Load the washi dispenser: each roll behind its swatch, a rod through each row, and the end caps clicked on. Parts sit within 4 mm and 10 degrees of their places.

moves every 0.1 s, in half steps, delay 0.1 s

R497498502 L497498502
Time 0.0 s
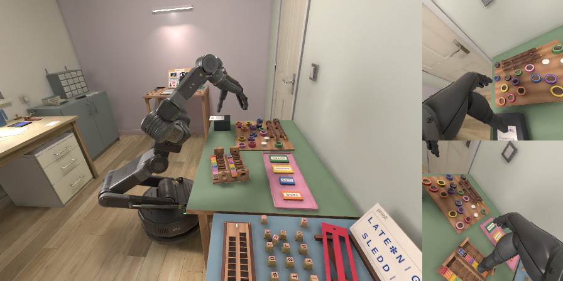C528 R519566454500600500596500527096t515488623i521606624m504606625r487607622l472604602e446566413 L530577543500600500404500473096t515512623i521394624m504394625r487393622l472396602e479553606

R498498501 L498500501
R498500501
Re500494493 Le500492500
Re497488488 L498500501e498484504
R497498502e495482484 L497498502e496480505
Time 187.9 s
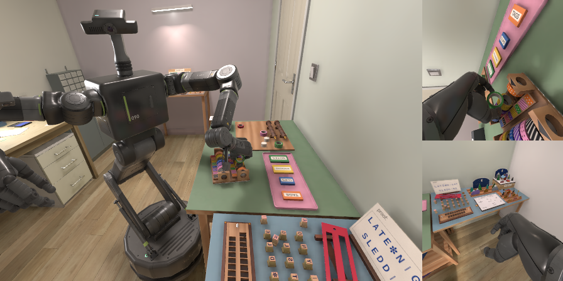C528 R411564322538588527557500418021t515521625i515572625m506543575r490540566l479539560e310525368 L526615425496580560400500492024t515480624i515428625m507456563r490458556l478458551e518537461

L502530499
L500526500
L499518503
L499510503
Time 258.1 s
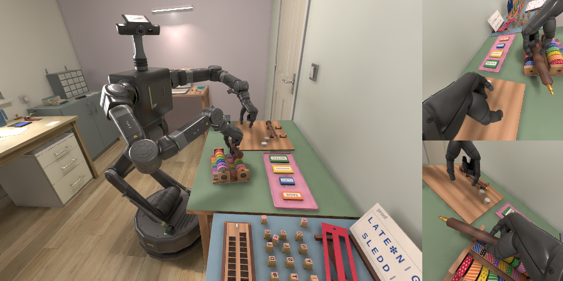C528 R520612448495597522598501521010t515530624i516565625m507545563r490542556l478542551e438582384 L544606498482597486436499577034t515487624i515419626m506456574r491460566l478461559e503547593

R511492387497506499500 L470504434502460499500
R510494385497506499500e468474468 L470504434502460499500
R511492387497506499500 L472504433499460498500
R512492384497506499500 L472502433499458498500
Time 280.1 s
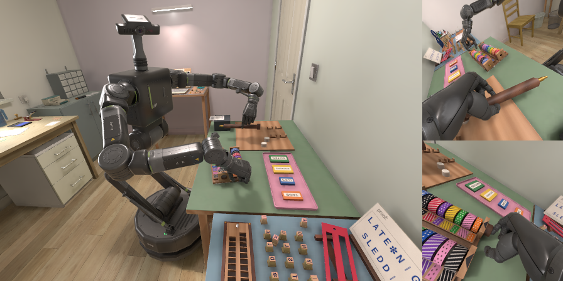C528 R522624402498597526600500507018t515524624i515570625m507543574r490540566l479539559e421579374 L540612508477597507530500595010t515472624i515437625m507455563r490458556l478458551e508558582

Ri500500501 L457498484500542500500
L458498486500542500500
L458500486500542500500
L460498485500540500500t500489497
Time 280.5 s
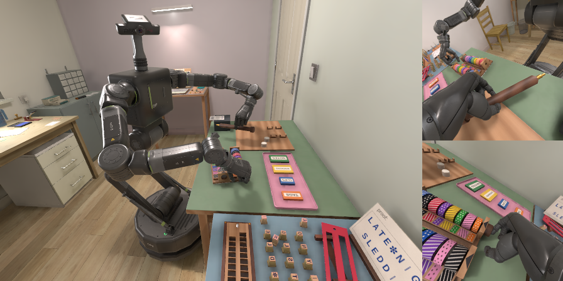C528 R522624402498597526600500507018t515524624i515570626m507543574r490540566l479539559e421579374 L531612504481597514560500580011t516472624i515437625m507454562r490457556l478458551e511558575

L458498486500540500500
L458500486500540500500
L458504486500542500500
L458510486500542500500e508502464
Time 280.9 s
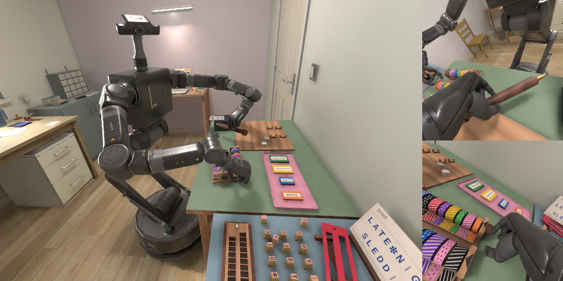C528 R522624402498596526600500507018t515524624i515570626m507543574r490540566l479539559e421579374 L524612502485597518578500563011t516472624i515437625m507454562r490457556l478458551e512558571

L458516486500540500500e508504464
L461532487500538500500e505512464
Ri501499500 L464548487500534500500
L475556494500524500500
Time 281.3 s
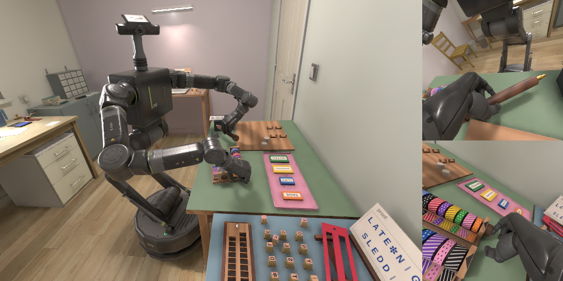C528 R522624402498596526600500507018t515524624i515570626m507543574r490540566l479539559e421579374 L515619498492597522593500536011t516472624i515437625m507454562r490457556l478458551e514561562

L487556499500512500500
L496546500
L498530501
L498514501
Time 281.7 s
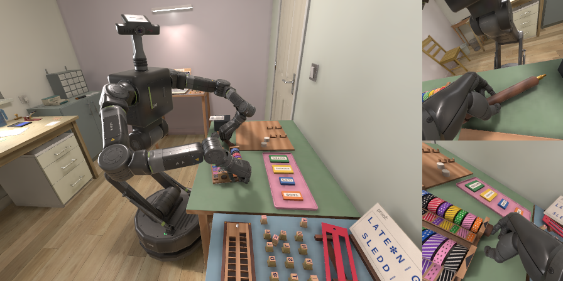C528 R522624402498596526600500507018t515524624i515570626m507543574r490540566l479539559e421579374 L514629498493597523595500531011t516472624i515437625m507454562r490457556l478458551e513566559

hold
hold
Lt500492498i501509497
Lt500497499i500503499
Ri500499499 Lt500501500i500499500
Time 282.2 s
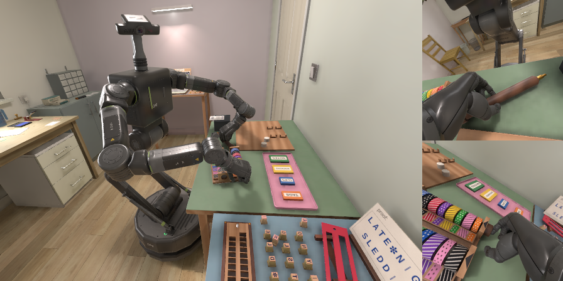C528 R522624402498596526600500507018t515524624i515570626m507543574r490540566l479539559e421579374 L514629498493597523595500531011t515472624i515437625m507454562r490457556l478458551e513567559

Lt500501500i500499500
Lt500502500i500498500
Lt500502500i500498500
Lt500505500i500493500m500500502r500501501l500501501
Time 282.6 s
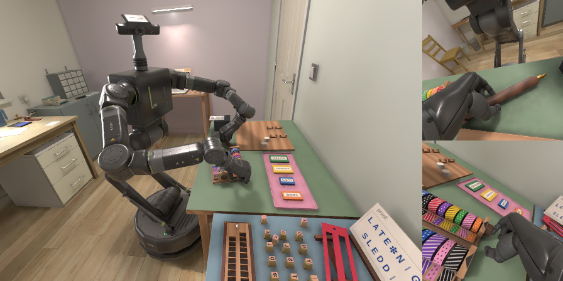C528 R522624402498596526600500507018t515524624i515570625m507543574r490540566l479539559e421579374 L514629498493597523595500531014t515474624i515435625m507454562r490457556l478458551e513567559

L499498503t500504500m500502506r500500503l500500503
Ri500500501 Lm500502507r500501504l500501504
Lm500502508l501502506
Lm499500506r500503504
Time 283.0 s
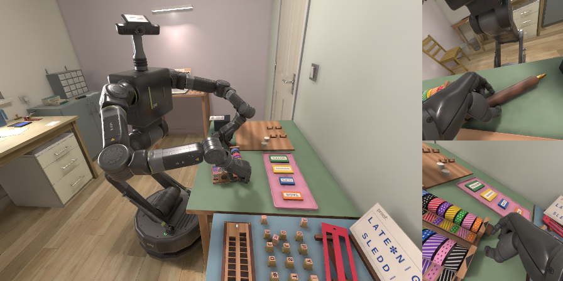C528 R522624402498596526600500508018t515524624i515570625m507543574r490540566l479539559e421579374 L514630498493597523595500531020t515478624i515428625m507457569r490458560l478459554e513567559

Lr500502504l500500502
Ll500500502
Lm500500501r500500502
Lr500500502
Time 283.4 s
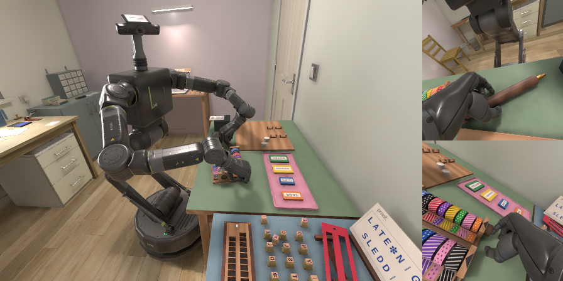C528 R522624402498596526600500507018t515524624i515570626m507543574r490540566l479539559e421579374 L514629498493597523595500531021t515478624i515428626m506457573r490460564l478460558e513567559

hold
R499488503t501498500i501501499 L498490501t500506500i500495500
R499474503 L498476501t500509500i500492500
R497450511 L506456506499494498500
R496426524i500501500 L514436510499486498500e505466523
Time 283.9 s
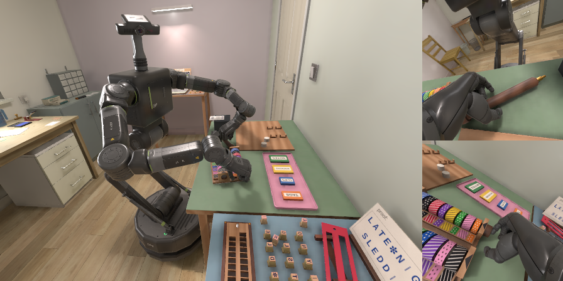C528 R522621402498596526600500507020t515522624i515571625m507543574r490540566l479539559e421579374 L514627498493597523595500531030t515484624i515422626m506457574r490460565l478460559e513566560

R495426553499496498500 L523432518500476500500e503464531
R493448582499494498500 L531446523498468501500e499472536
R492482604500492500500 L535466525498464501500
R490500612501492502500 L537476524500462500500
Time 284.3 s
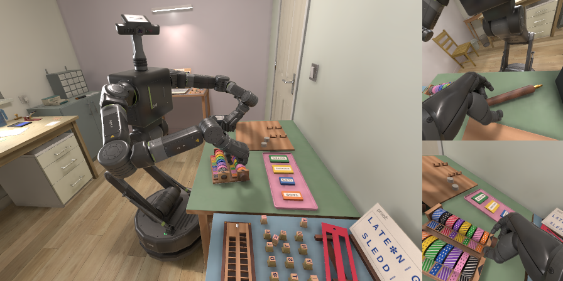C528 R521609414498597526599499510021t515522624i515572625m507543574r490540566l479539559e424575373 L519615501489597520588500548034t515487624i515420626m506457574r490460565l478460559e514560566

R489508613501492502500 L535484523501460502500
R489510613500492500500 L533488522500460500500
R490510612500492500500 L533488522500462500500
R490508615500490500500 L534486524500462500500
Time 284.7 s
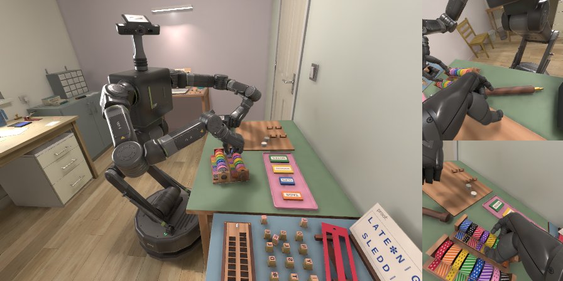C528 R519612440496597526599500516021t515522624i515572625m507543574r490540566l479539559e432581380 L527612506483597516569500572034t515487624i515420626m506457574r490460565l478460559e511558575

R489508611500492500500e547518541 L533488522500462500500
R489510611500492500500e548518546 L530488521500462500500
R489510611500492500500e547520553 L530488521500462500500
R489510611500492500500e548522557 L532488520500462500500
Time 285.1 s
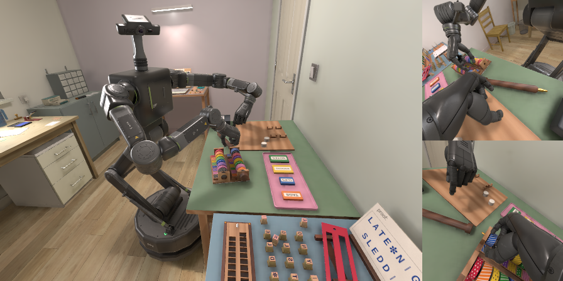C528 R517614462494597525597501522021t515522624i515572625m507543574r490540566l479539559e442585390 L534610510479597511547500588034t515487624i515420626m506457574r490460565l478460559e509557582

R489508611500492500500e547520563 L532488520500462500500
R489508611500492500500e547518567 L533488522500462500500
R489510611502492499500 L533486522501462497500
R488520605499492498500 L532488520501462497500
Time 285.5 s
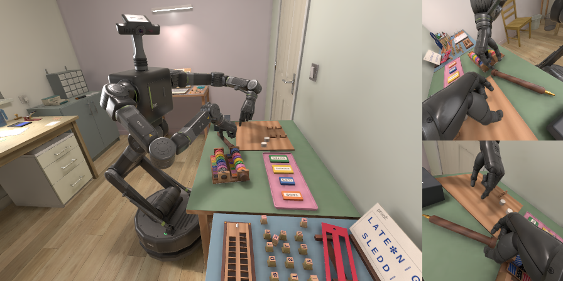C528 R515616485492597525596501528021t515522624i515572625m507543574r490540566l479539559e451589403 L541608515476597505522500598034t515487624i515420626m506457574r490460565l478460559e506556588

R491530586499492498500 L532486520500462500500e485484528
R493544556 L532486520500462500500e487486525
R495550529 L532486520500462500500
R496544509502500499500 L532486520500464500500
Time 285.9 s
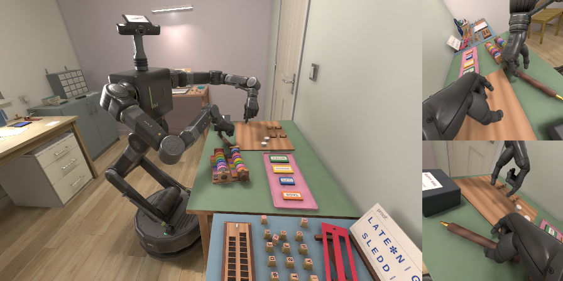C528 R514624498492597524595501531021t515522624i515572625m507543574r490540566l479539559e454592412 L547606518476597499498500600034t515487624i515420626m506457574r490460565l478460559e504554592

R497530499 L528488518500468500500
R498514497 L521490515500474500500
L510494508502486499500
L504496502502494499500
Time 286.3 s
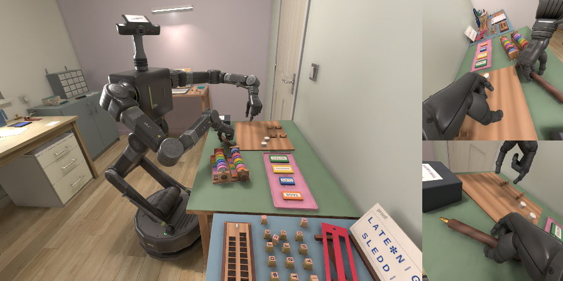C528 R514629499492597524595500531021t515522624i515572625m507543574r490540566l479539559e452596413 L553604522476597494477500597034t515487624i515420626m506457574r490460565l478460559e501553596

L499496498
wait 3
L497498499
R498498497 L496498498
L495498496
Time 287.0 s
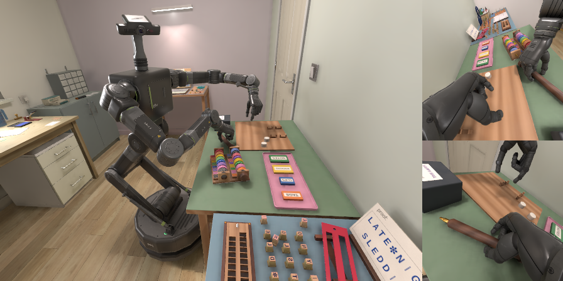C528 R514629499492597524595500531021t515522624i515572625m507543574r490540566l479539559e452596413 L553604522477597495476500597034t515487624i515420626m506457574r490460565l478460559e501552596

R498498497
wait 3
Rt500504500i500497500
hold
Ri500497500
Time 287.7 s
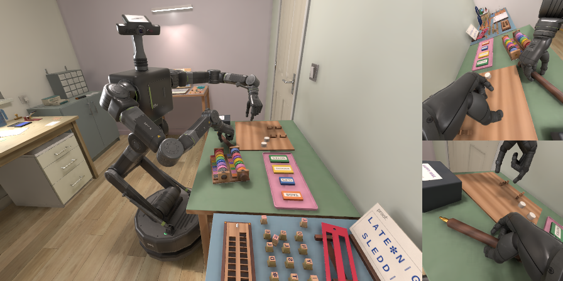C528 R514629498492597524595500531020t515523624i515571625m507543574r490540566l479539559e452596413 L553604522477597495476500597034t515487624i515420626m506457574r490460565l478460559e501553596

R497498499t500503500i500497500
Ri500497500
Rt500503500i500497500
Rt499503500i499497500
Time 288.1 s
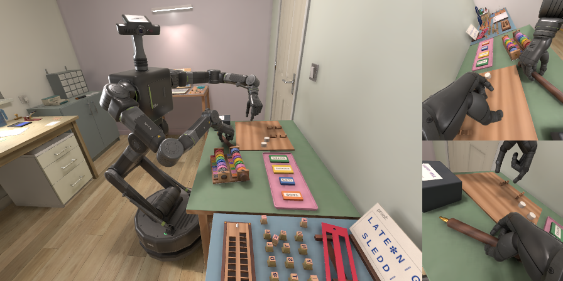C528 R514629498492597524595500531013t516527624i515567625m507543574r490540566l479539559e452596413 L553604522477597495476500597034t515487624i515420626m506457574r490460565l478460559e501553596

Ri500497500
Rt500498500i500496500
Rt501502499i501497499
Rt501507498i501494498m500500497r500500498l500500498
Rt501513497i501492497r500500497
Rt501511498i501492498m500500497l501500497
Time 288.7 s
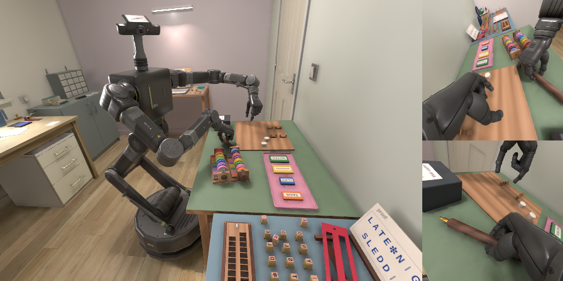C528 R514629498492597524595500531010t516529624i516564625m507544573r490540565l478539558e452596413 L553604522477597495476500597034t515487624i515420626m506457574r490460565l478460559e501553596

Rm500500497r500500497
Ri501491498m500500497r500500497l501501498
Rm500500497r500500497l500501498
R499490498m500500497r500500497l500500498
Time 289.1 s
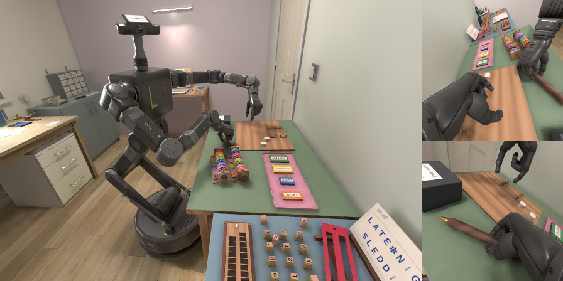C528 R514629498492597524595500531009t516530624i515565625m507544569r490540562l479540555e452596413 L553604522477597495476500597034t515487624i515420626m506457574r490460565l478460559e501553596

R499474498m500500497r500500497l500500498
R498450489
R496426474m500500497r500501498l500501498
R495426447500502500500e504462457 L493498493500496500500
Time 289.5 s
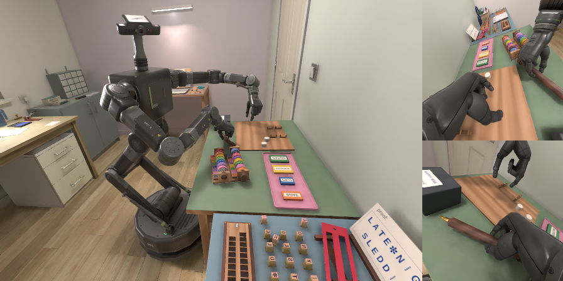C528 R514621496492597524595500531009t516530624i515564625m507544565r490540558l479540553e454592411 L553604522477597495476500597034t515487624i515420626m506457574r490460565l478460559e501553596

R494444416498504501500t501511497i502489497m500501498r500501498l500501498e486464436 L484498479499490498500
R494470393498506501500 L471502462500480500500
R495484383497506499500 L460504445502470499500
R493492384497506499500t500511497m500501499r499502499 L454504434502464499500
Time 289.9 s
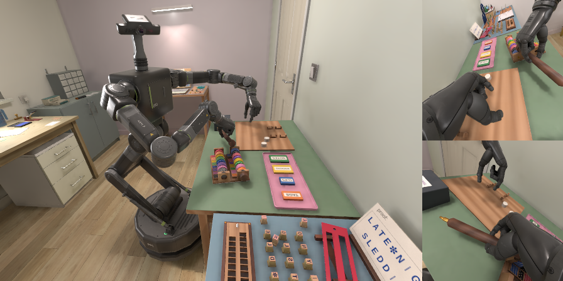C528 R513613480493597524596500528009t516530624i516564625m507545563r491541556l478541551e450587400 L549605516477597492467500594034t515487624i515420626m506457574r490460565l478460559e500552597

R494494386497506499500 L449502430502462499500
R496492384497506499500 L448502429500460500500e507482493
R496492384497506499500 L449502430499460498500e512484485
R494492386498506501500 L450504432500460500500
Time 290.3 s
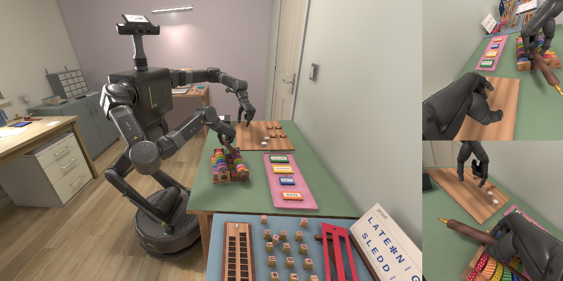C528 R513612456494597522597500524010t515530624i516564625m507545563r490543556l478541551e439584386 L540606502481597488443499582034t515487624i515420626m506457574r490460565l478460559e500550598

R494492381498506501500 L449504430500460500500
R495494383497506499500 L450504432500460500500
R494494386497506499500 L453504433501460497500
R494492386497506499500e449468464 L453504433502460499500
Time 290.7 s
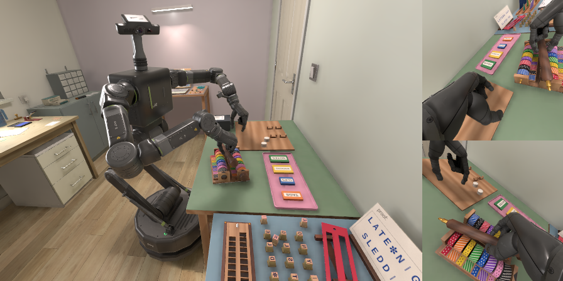C528 R512611432495598521598500520010t515530624i516564625m507545563r490543556l478541551e426579376 L530607488485597483423499564034t515487624i515420626m506457574r490460565l478460559e505550591

R494492386497506499500 L453504433500460500500
R495492383497506499500t502511497i501490497 L453502433499458498500e535520405
R494492386497506499500 L451502434499458498500e531520395
R494492386497508499500 L450504432500460500500e526520384
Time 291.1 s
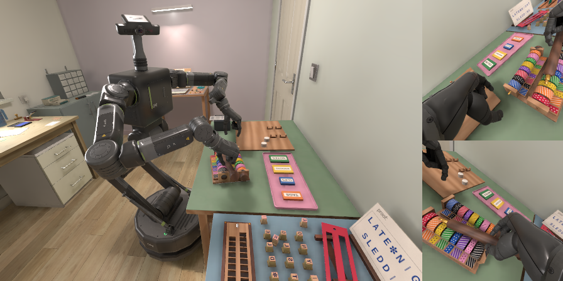C528 R511610408496598520599500516010t515530624i515564625m507545563r490543556l478541551e416573370 L521608474491598480408500540034t515487624i515420626m506457574r490460565l478460559e512555575

R495492387497508499500 L450504432500460500500
R495490387497506499500 L452506431502460499500
R496490384497506499500 L449506430502460499500
R495498387497506499500 L451516434502464499500
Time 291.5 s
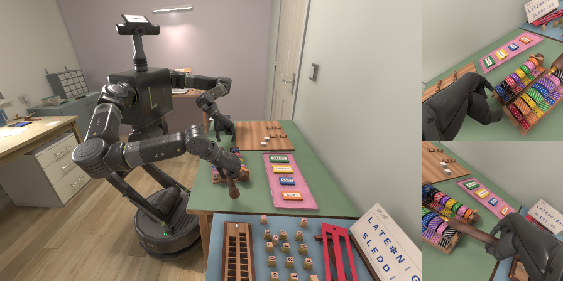C528 R510609382498598518599500510010t515530624i515564625m507545563r490543556l478541551e410569367 L510610458498598479400500510034t515487624i515420626m506457574r490460565l478460559e515561544

R496508396497506499500 L458532444500470500500e478530398
R496526422496504500500 L470546464500478500500e478530431
R497546457 L485550484500488500500e484528463
R497552495497502499500 L493546497
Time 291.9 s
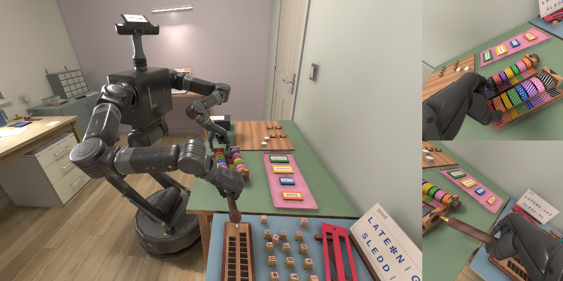C528 R509614365498599517600500508010t515530624i515564625m507545563r490543556l478541551e410569367 L504618449502598479400500493034t515487624i515420626m506457574r490460565l478460559e511568529

R498536520 L499540503
R499514524 L499526503
L499512503
hold
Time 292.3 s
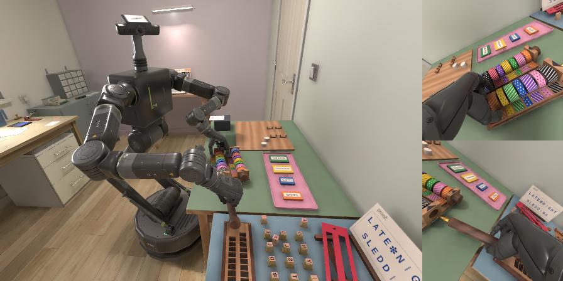C528 R509620368499599516600500507010t515530624i515564625m507545563r490543556l478541551e409572368 L504624449501598479400500493034t515487624i515420626m506457574r490460565l478460559e510571529

R499496503
hold
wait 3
R499496506 L500498504
hold
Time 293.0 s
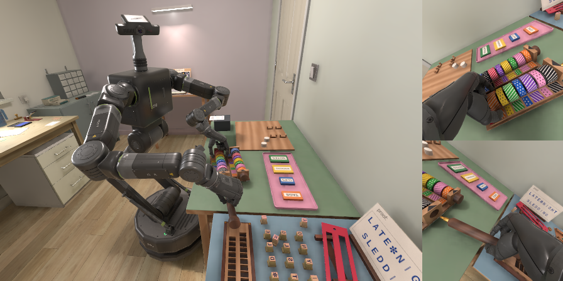C528 R509620368499599516600500507010t515530624i515564625m507545563r490543556l478541551e409572368 L504624449501598479400500493034t515487624i515420626m506457574r490460565l478460559e510571529

R500496504 L500498504
hold
R499496503
hold
